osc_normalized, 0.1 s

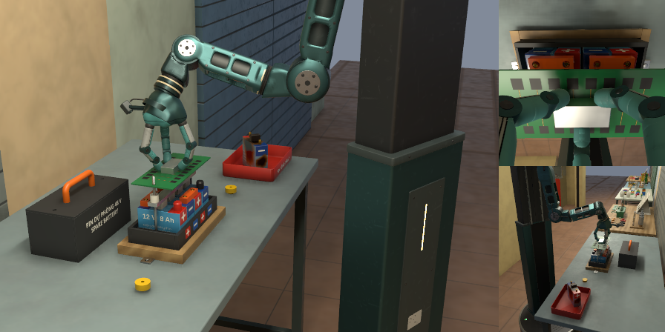R 308 269 951, -3 -2 -100, 0 -100 2, 35, tips 0 -23 151, 20 12 151, -26 15 153. Base. Camera -842 1039 1450, 71 -62 -35, -66 -75 0

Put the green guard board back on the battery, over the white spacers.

[0.001, 0.001, -0.017, 0.000, 0.000, 0.000, 0.72, 0.000, 0.000, 0.000, 0.000, 0.000, 0.000, 0.000, 0.000, 0.000, 0.000, 0.000, 0.000]
